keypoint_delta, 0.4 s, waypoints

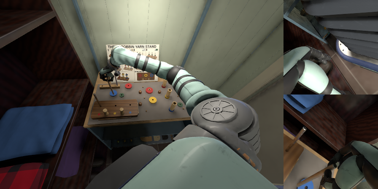R -194 422 443, 0 100 1, -99 -1 12, 1, tips 14 28 90, 16 46 92, 6 38 53. L -211 967 -209, 4 96 -28, 13 -28 -95, 81, tips 13 10 103, 18 -89 104, 3 -90 105. Base. Head -36 48. Camera 1434, 3 77 63, 100 -4 0

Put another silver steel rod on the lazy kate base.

R530501439496500501505500493t501505497i501494497m500500500 L500500500t500500500 B500500500
